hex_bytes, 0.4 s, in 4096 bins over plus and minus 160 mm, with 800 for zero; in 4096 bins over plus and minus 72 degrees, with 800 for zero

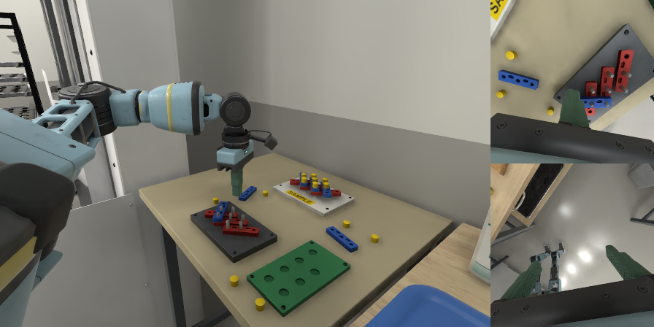R 102 92 -374, 0 100 0, 1 0 -100, 110. L -26 315 625, 0 100 0, -40 0 -92, 0. Base. Camera 388, -1 36 93, 100 2 0

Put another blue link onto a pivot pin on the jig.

8008008008008008000007C56DC7FF80180081CA2E800800800
